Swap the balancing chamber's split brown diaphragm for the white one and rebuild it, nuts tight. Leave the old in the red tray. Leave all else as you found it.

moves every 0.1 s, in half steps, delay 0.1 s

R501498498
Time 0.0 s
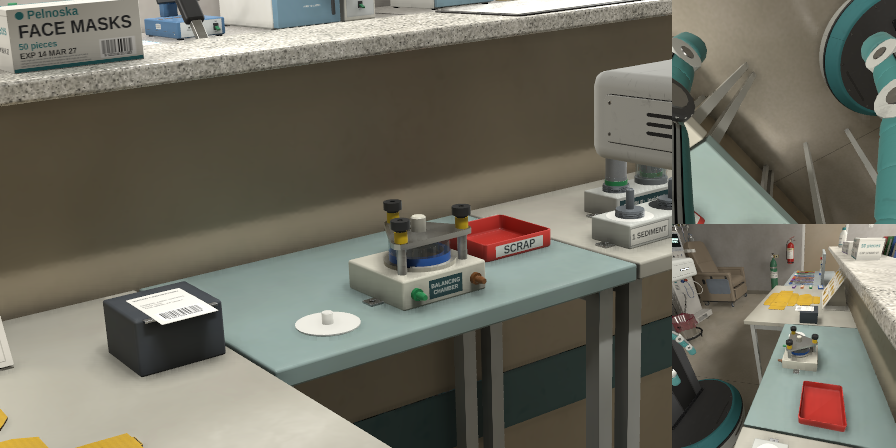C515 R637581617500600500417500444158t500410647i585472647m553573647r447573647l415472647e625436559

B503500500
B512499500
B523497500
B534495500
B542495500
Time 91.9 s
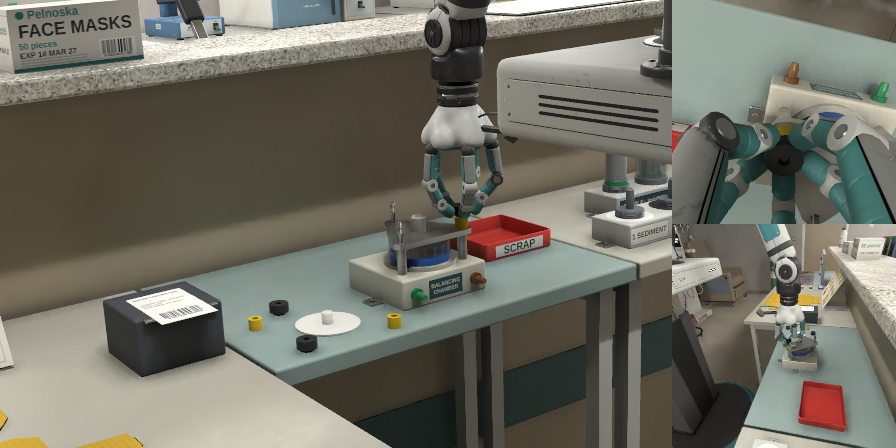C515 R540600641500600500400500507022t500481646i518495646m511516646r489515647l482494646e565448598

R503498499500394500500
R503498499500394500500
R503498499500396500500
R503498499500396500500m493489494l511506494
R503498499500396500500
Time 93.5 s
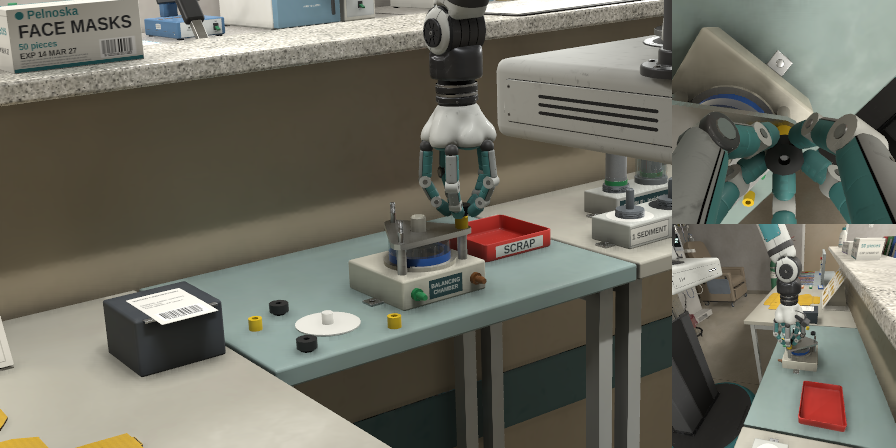C515 R540600641501600500530499405023t500480647i519494646m512516647r489515647l482494647e565448598

R503500499502524501500t500499499i501500499m501500499r500500499l499500499
R502498501502552501500t500499500m501501500r499501500
R502498501500584500500t500498500i502500500m501502500r498502500l498499500
R503498499500602500500t500497500i503499500m501503500r497502500l497499500
R503498499500606500500t500498500m501502500
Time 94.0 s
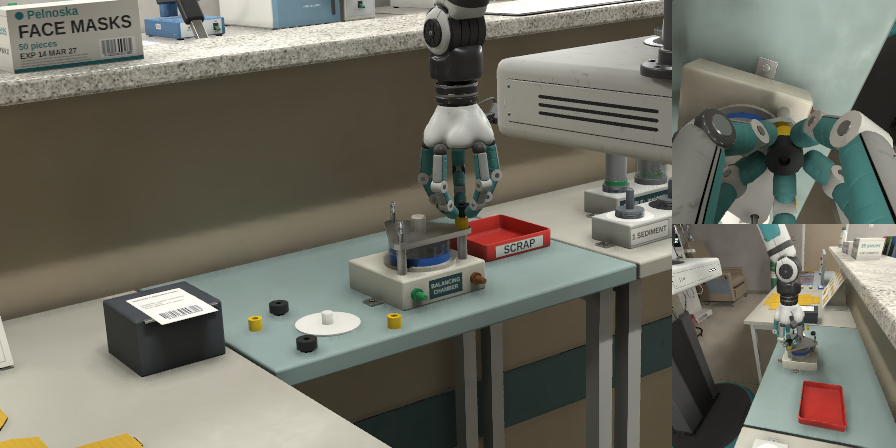C515 R540600641501600500492500400028t500478646i520494646m513518647r488518647l480493646e565448598

R503498499500606500500r499502500
R502498501500606500500
R502498501500608500500t500499500i500500501l499500500
R503498499500608500500i500500501
R503500499502606501500
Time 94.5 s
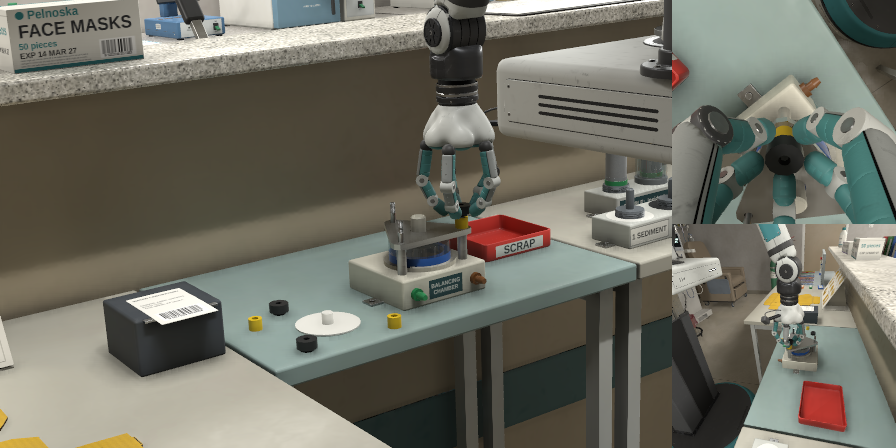C515 R540600641500600500413500451032t500476646i523493646m514520647r486520647l478493646e565448598

R501500498502606501500
R501498498500606500500
R503498499499606502500
R502498501499608502500
R503498499500608500500
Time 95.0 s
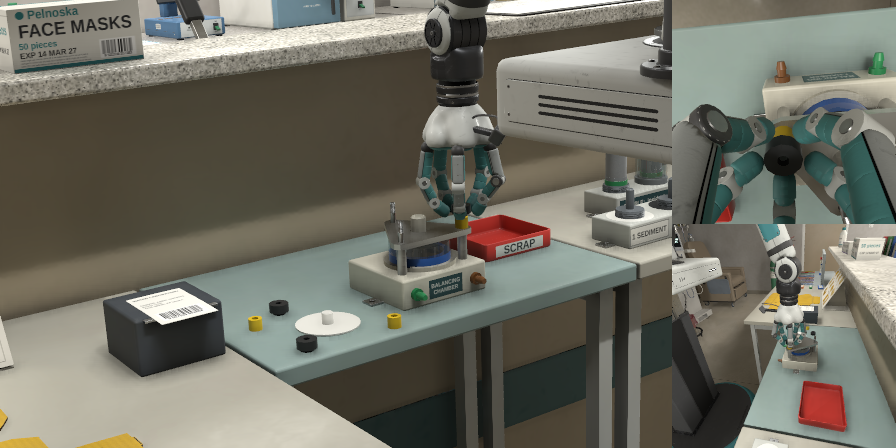C515 R540600641500600500415500553033t500475646i523493647m514520647r486520647l477493646e565448598

R503498499500606500500
R503498499500606500500
R502498501500606500500
R502498501500606500500
R503498499500606500500
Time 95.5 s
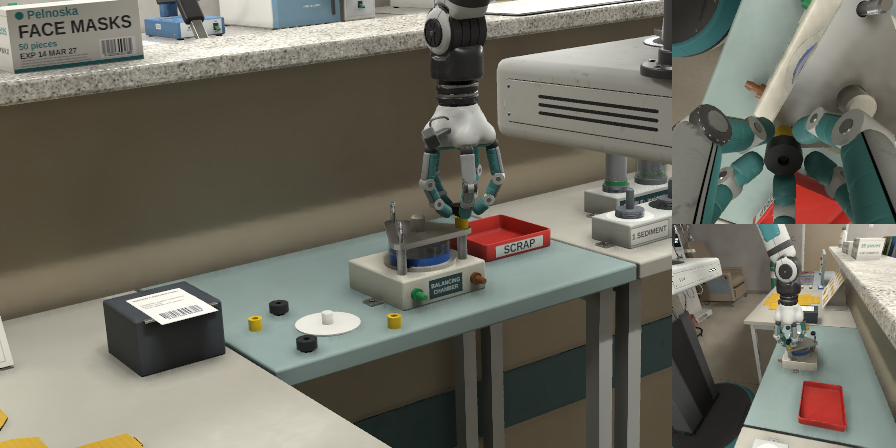C515 R540600641500600500497500600033t500475646i523493647m514520647r486520647l477493646e565448598

R503498499500608500500
R503498499500608500500
R503500499502606501500
R503500499502606501500
R501498498500606500500
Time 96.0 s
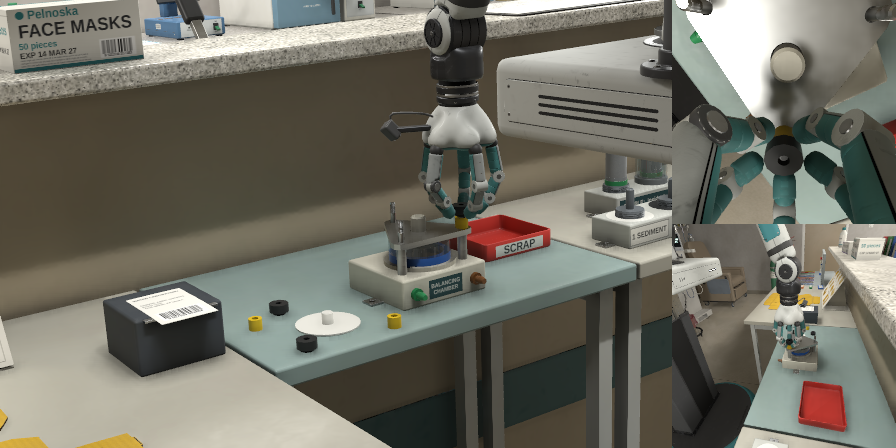C515 R541600641500600500582499558033t500475646i523493647m514520647r486520647l477493646e565448598

R500498500500606500500
R502498501500580500500
R503498499500538500500
R503498499
hold
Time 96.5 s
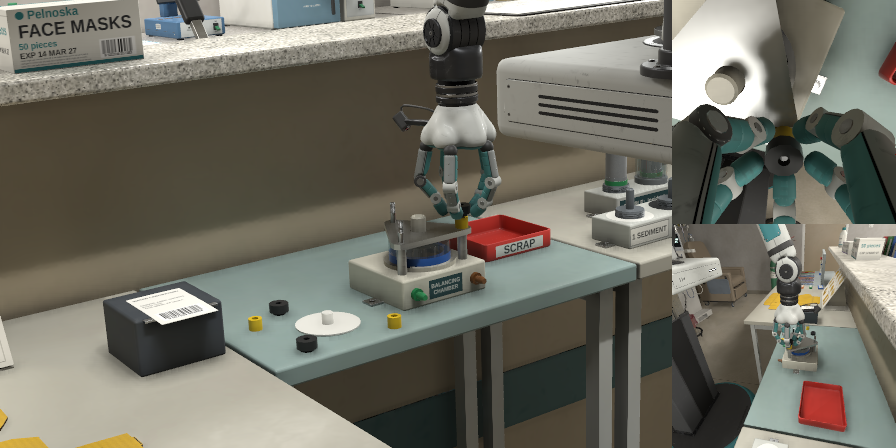C515 R540600641501600500600499496033t500475646i523493647m514520647r486520647l477493646e565448598

Ri499500500m500499500r500499500
Rt500503501i496501500m498496500r502496500l503501501
R503498499501498503500t500504501i495502500m497496500r503495500l504501501
R503498499501492503500t500504500i495502500m497496500l505501500
R503498499500486500500t500506500i495502500m496495500r501499500l506502500
R503498499500460500500t500506499i499500499m499499499l506502499
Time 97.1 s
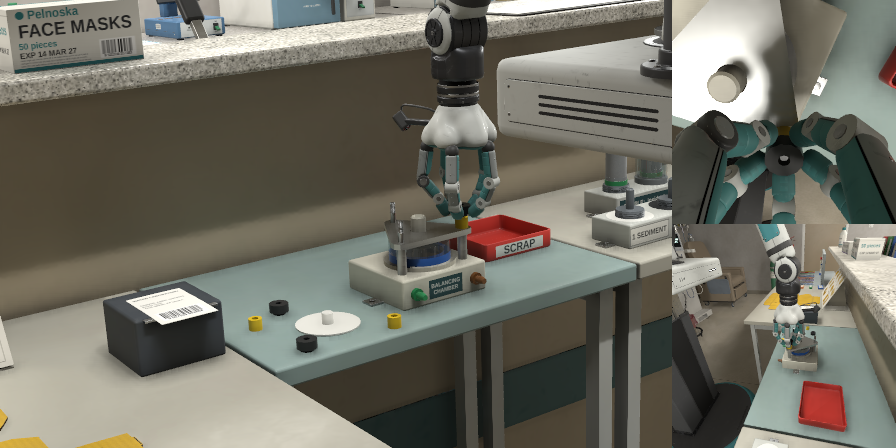C515 R540600641500600500600500500026t500479647i519494647m512516647r487516647l481493647e565448597

R503500499500426500500t500502499i496501498m498497498r503497498l503501498
R503500499500404500500t500504496i492502495m496492495r507492495l507503495
R503498499500398500500t500507495i487503493m493488493r509489493l511504493
R502498501500396500500t500509495i486504493m492487493r509488493l512505493
R502498501500396500500m492488493
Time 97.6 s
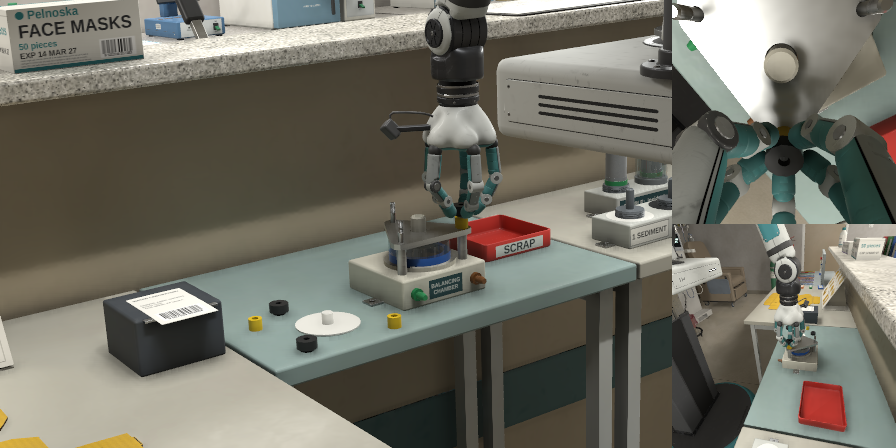C515 R540600641500600500574500567023t500480646i518494646m511515647r488516647l482494646e565448598

R503496499500396500500
R503496499500396500500m493489493
R503498499500394500500
R503498499500394500500
R503496499500396500500
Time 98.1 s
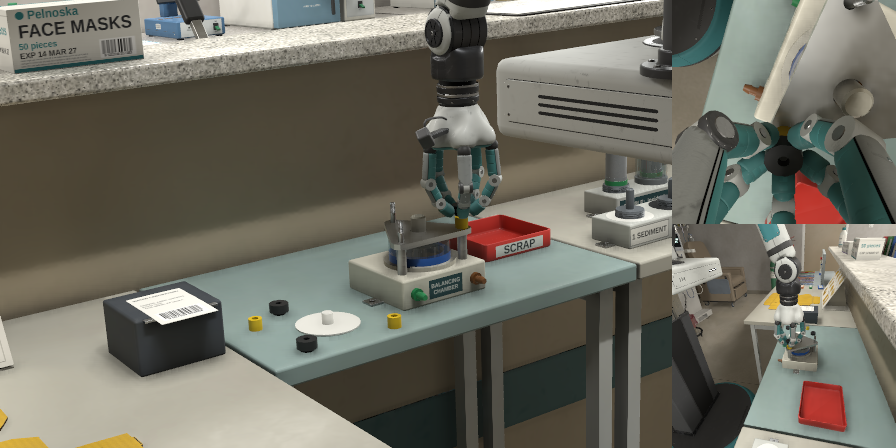C515 R540600641500600500487500599022t500480646i518494647m510515647r488515647l482494646e565448598

R503496499500396500500
R503498499500396500500
R503498499500396500500
R503498499500396500500
R502498501500396500500
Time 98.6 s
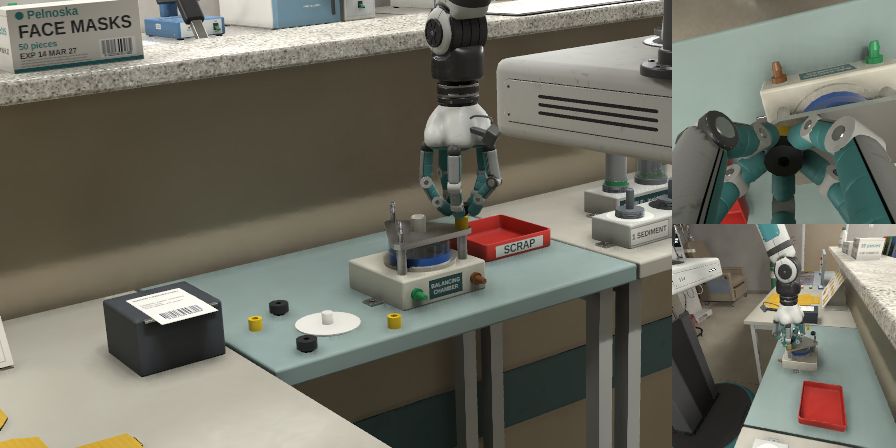C515 R540600641500600500412500547022t500480646i517494647m510515647r488515647l482494646e565448598

R502496501500396500500
R503496499500396500500m494488493
R502498501500396500500
R502498501500396500500
R503496499500396500500
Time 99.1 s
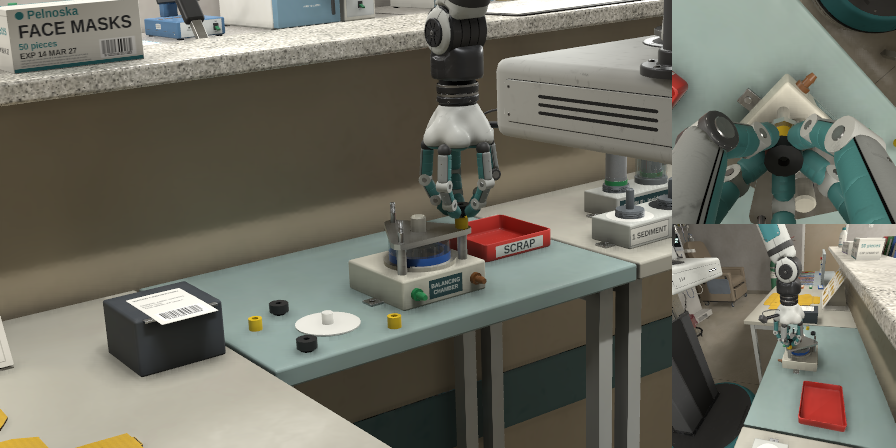C515 R540600641500600499407500463022t500480646i518494647m511515647r488515647l482494646e565448598

R503498499502394501500
R502498501502394501500
R502496501500396500500
R502498501500396500500
R502498501500396500500
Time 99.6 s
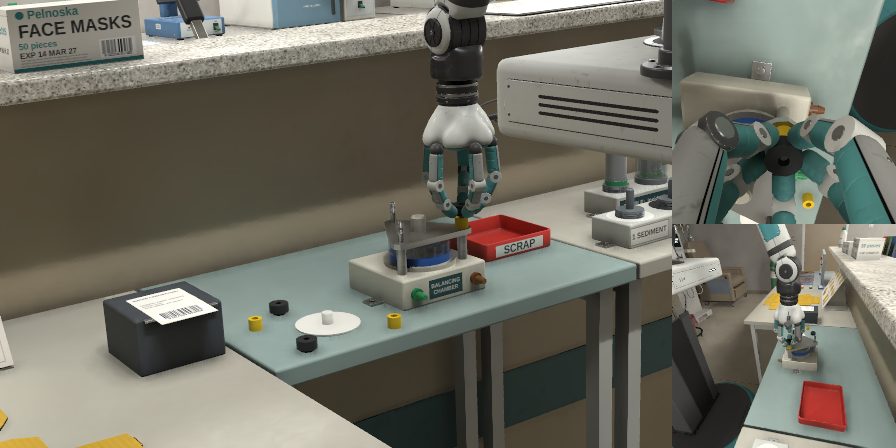C515 R540600641500600500486500401022t500480646i518494647m511515647r489515647l482494646e565448598

R503496499500422500500
R503498499500464500500
hold
hold
R502496501t500506498i491503496m496491496r506492496l508504496
R502496501500504500500t500502499i497501499m499497499r502498499l502501499
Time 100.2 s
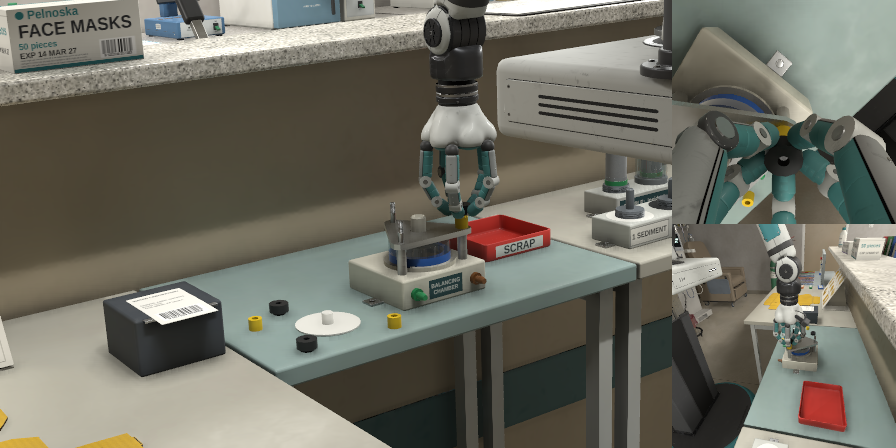C515 R541600641501600500530500405022t500480646i517494647m511515647r489515647l482494646e565448598

R502496501500514500500t500499500i501500500m500501500r500501500l499500500
R503496499502528501500
R503496499502560501500t500499499i501500499m500501499r499500499
R501496498499590502500m500501499r499500499l500499499
R501498498499604502500t500497500i503500499m502503499r498501499l497498499
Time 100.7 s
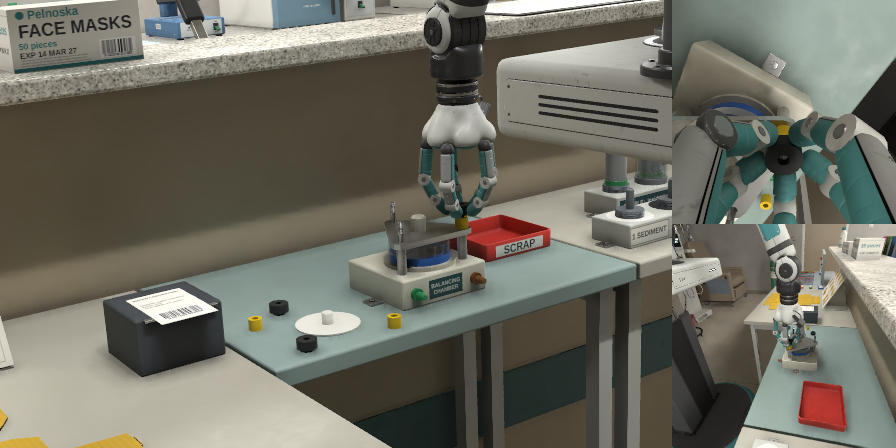C515 R541599641501600500507500400026t500479646i519493647m512516647r488518647l480494647e565448597

R502498501500606500500m502503500r498502500
R503498499500606500500t500499500
R503500499500606500500t500499500i502499500r499502500
R503500499500606500500m501501500
R503498499500606500500l499500501
